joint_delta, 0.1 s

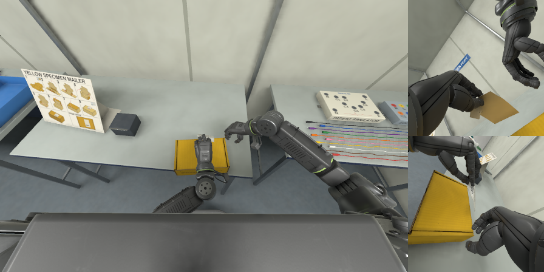R joints 25 44 -41 113 59 -62 -15, 450 -128 932, 1 2 -100, 52 85 2, 25, tips 13 21 104, 18 58 105, 4 58 105, -11 59 102, -23 60 92. L joints -4 10 -58 109 91 62 -97, 422 -8 975, 85 5 -53, -53 -3 -85, 0, tips 14 -34 105, 22 -40 105, 3 -44 105, -10 -39 101, -23 -39 92. Torso joints 820. Base. Head 0 57. Camera 122 -1 1476, 54 0 -84, 0 -100 0

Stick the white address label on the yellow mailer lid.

R500500500500500500500499t500501500i500500500m500500500r500500499l500500500 L495505491461471509551500t502484494i495507496m501505497r499499500l500500500 B500500500
